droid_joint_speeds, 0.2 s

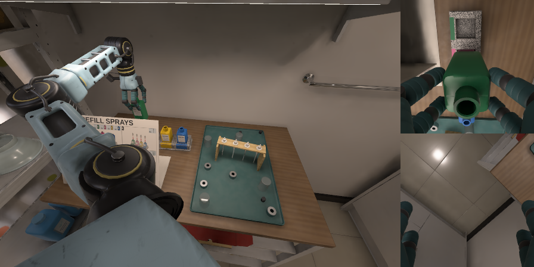R joints 124 31 -110 72 -63 98 128, 536 -188 354, 0 0 -100, 0 100 0, 112, tips 19 -66 131, 19 66 131, -19 66 131, -19 -66 131. L joints 78 114 -71 75 -87 99 10, 209 705 243, 0 -1 -100, 67 75 -1, 43, tips 19 29 131, 19 -30 131, -19 -29 131, -19 30 131. Torso joints 723. Base. Head 55 43. Camera 100 70 608, 42 60 -68, 82 -58 0

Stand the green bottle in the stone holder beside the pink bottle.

[0.00, -0.01, 0.00, -0.01, 0.00, 0.00, -0.01, 0.00, 0.000, 0.000, 0.000, 0.000, 0.000, 0.000, 0.000, 0.000, 0.000, 0.000, 0.000, 0.000, 0.00, 0.09, -0.34, -0.27, 0.09, -0.30, -0.35, 0.75, 0.000, 0.000, 0.000, 0.000, 0.000, 0.000, 0.000, 0.000, 0.000, 0.000, 0.000, 0.000, 0.000, 0.000, 0.000, 0.00, 0.00, 0.00]
